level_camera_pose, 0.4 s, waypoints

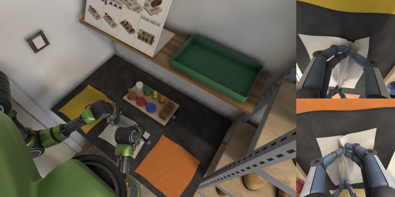R -45 958 319, -1 100 -1, -59 -1 -81, 0, tips 0 -12 143, 12 5 144, -12 2 145. L -177 966 437, -3 100 -5, 59 6 81, 0, tips 0 9 144, 12 -6 143, -12 -1 147. Base. Camera 991, 1 85 52, 100 -1 0
R489739330499600499441499419000t500500500i500500500m500500500 L456742359497600495559506581000t500500500i500500500m500500500 B500500500

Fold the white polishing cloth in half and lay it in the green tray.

R489740330499600499441499419000t500510496i500494497m500491496 L456744360496600494559507581000t500489495i500502499m500513494
